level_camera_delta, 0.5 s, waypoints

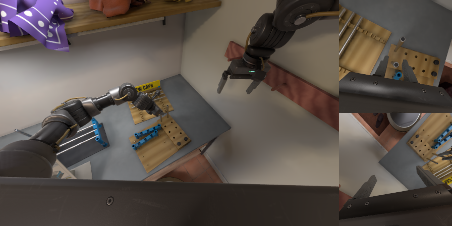R 265 334 345, 0 100 0, -100 0 2, 110. L -59 622 445, 39 87 31, 63 0 -78, 37. Base. Head 1 54. Camera 774, 0 82 57, 100 0 0

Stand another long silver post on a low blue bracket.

R500500500 L500500500500500500463
